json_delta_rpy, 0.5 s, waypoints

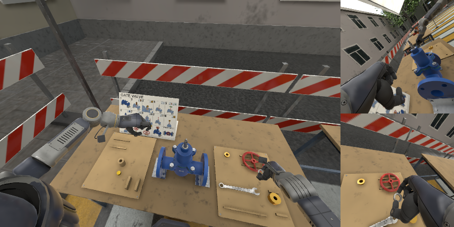R 432 -380 862, 15 18 -97, 78 -63 0, 12, tips 17 28 107, 18 64 109, 6 45 65, -10 42 58, -22 41 53. L 479 201 998, 17 -42 -89, -33 83 -45, 13, tips 18 -27 107, 17 -67 107, 6 -43 74, -10 -40 66, -22 -39 59. Base. Camera 113 13 1515, 70 12 -70, 17 -99 0

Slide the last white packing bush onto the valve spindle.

{"right": {"position": {"x": -0.5, "y": 94.9, "z": 81.7}, "rotation": {"roll": 0.2, "pitch": 0.1, "yaw": 19.4}, "grip": 0.00, "thumb": {"thumb_x": 0.0, "thumb_y": 3.8, "thumb_z": -1.5}, "index": {"index_x": 0.9, "index_y": -5.3, "index_z": -2.5}, "middle": {"middle_x": 0.0, "middle_y": 0.0, "middle_z": -1.0}, "ring": {"ring_x": -0.3, "ring_y": -0.5, "ring_z": -0.4}, "little": {"little_x": 0.4, "little_y": 0.0, "little_z": 0.0}}, "left": {"position": {"x": 0.0, "y": 0.2, "z": 0.0}, "thumb": {"thumb_x": 0.0, "thumb_y": 0.2, "thumb_z": 0.0}, "index": {"index_x": -0.2, "index_y": 0.2, "index_z": -0.1}, "middle": {"middle_x": 0.0, "middle_y": -0.1, "middle_z": 0.2}, "ring": {"ring_x": 0.0, "ring_y": -0.1, "ring_z": -0.4}, "little": {"little_x": 0.1, "little_y": 0.4, "little_z": -0.4}}, "base": {"forward": 0.1, "left": 0.1, "turn_left": 0.0}}
